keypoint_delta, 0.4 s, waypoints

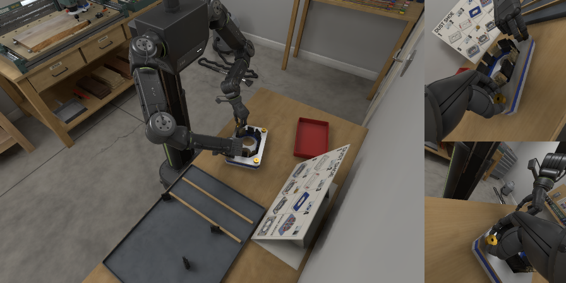R 32 966 709, 1 100 0, -2 0 100, 16, tips 12 25 104, 20 55 105, 4 53 104, -8 35 47, -18 35 43. L 90 966 894, 0 100 -1, -58 0 81, 16, tips 13 -24 104, 21 -54 105, 5 -52 105, -9 -35 47, -18 -35 43. Base. Camera 1873, -4 78 63, 100 5 0

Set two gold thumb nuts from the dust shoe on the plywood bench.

R500493500500500515499500486t502514495i498490497m500494498r500500500l500500500 L499494499509500489493500514t502483495i497510496m500508496r500499499l500500500 B500500500
